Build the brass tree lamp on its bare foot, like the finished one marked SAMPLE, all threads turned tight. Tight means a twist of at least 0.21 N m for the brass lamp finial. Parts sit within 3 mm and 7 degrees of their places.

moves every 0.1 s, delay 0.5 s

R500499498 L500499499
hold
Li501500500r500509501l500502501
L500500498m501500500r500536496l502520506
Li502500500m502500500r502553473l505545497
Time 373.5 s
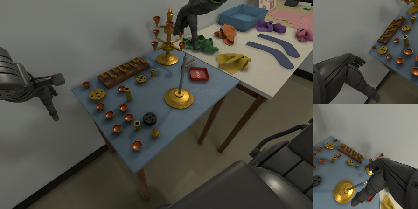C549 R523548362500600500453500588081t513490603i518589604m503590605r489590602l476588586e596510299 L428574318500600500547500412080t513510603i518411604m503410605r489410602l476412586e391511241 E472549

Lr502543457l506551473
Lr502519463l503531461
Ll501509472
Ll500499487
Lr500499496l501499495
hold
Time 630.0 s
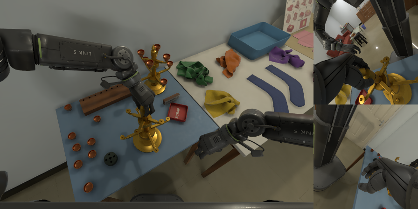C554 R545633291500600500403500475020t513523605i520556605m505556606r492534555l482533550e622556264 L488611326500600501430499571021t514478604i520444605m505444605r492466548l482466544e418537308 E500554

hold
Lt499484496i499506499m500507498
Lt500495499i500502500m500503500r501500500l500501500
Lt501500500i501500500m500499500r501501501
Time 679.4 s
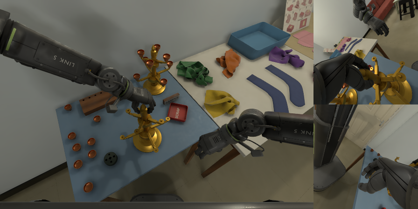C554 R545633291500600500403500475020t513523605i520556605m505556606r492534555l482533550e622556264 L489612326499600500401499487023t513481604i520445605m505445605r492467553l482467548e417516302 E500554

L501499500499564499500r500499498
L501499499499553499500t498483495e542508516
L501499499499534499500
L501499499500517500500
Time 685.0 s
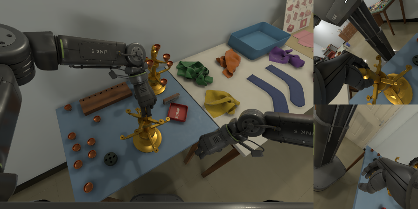C554 R545633291500600500403500475020t513523605i520556605m505556606r492534555l482533550e622556264 L488612326501600500462500593021t513478604i520444605m505445605r491466548l482466544e425540311 E500554

Lt500501500i500499500m500499500r500501500l500501500
Lt500501500m500499500r500501500l500501500
Lt500501500i500498500m500498500
Lt500501500i500497500m500498500
Lt500505500i500494500m500494500r500500501l501500501
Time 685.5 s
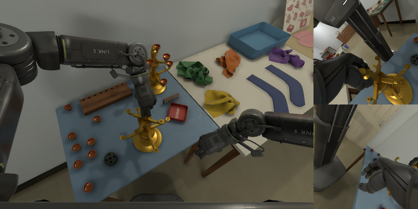C554 R545633291500600500403500475020t513523605i520556605m505556606r492534555l482533550e622556264 L488612326501600500465500594021t513478604i520444605m505445605r492465548l482466543e426540311 E500554

Lm500494500l501501502
Lt500503500r500500504l501501504
hold
L499500499500497500500
L499500499500481500500r500500502l500500501
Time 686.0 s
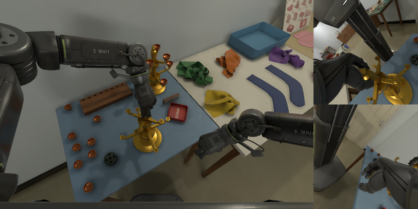C554 R545633291500600500403500475020t513523605i520556605m505556606r492534555l482533550e622556264 L488612326501600500465500594028t513482605i520440605m505442605r492466548l482466543e426540311 E500554

L499500498500462500500l500500501e475493491
L499499498500447500500r500500502l500500501
L498499498500440500500r500500502l500500502
L499499498500438499500
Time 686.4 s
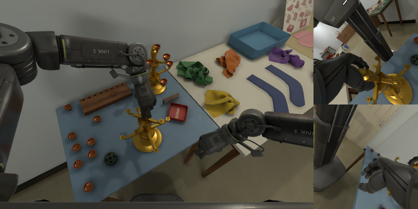C554 R545633291500600500403500475020t513523605i520556605m505556606r492534555l482533550e622556264 L488612326501600500465500594036t513485605i520436606m505436605r492466552l482467547e426540311 E500554

L499499499500437499500r500500502
L500499499500437499500r500500501
L501498498500440499500
L500497498500457498500
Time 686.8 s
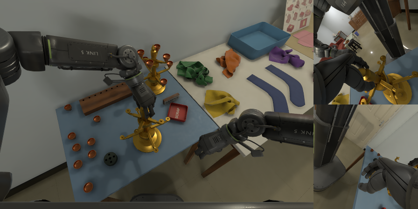C554 R545633291500600500403500475020t513523605i520556605m505556606r492534555l482533550e622556264 L488612326500600501431499572036t513486605i520436606m505436605r492466554l482467548e419538309 E500554

L499497499501475498500
hold
hold
L498499500500499500500
